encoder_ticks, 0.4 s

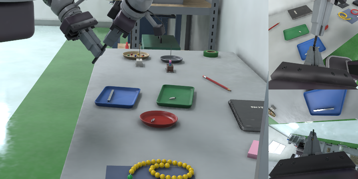R joints 5 44 20 99 75 46 163, 467 -70 976, 10 69 -72, -80 -37 -47, 5. L joints -6 41 44 74 85 47 17, 472 -19 936, 9 -75 -66, -99 0 -14, 6. Torso joints 806. Camera -375 -872 1201, 73 61 -30, 65 -76 3
2106,2545,2270,3173,2905,2569,3897,5,1980,2518,2554,2889,3010,2588,2239,6,806

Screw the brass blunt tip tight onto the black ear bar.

2107,2547,2267,3175,2906,2570,3932,20,1980,2518,2554,2889,3011,2588,2239,0,806
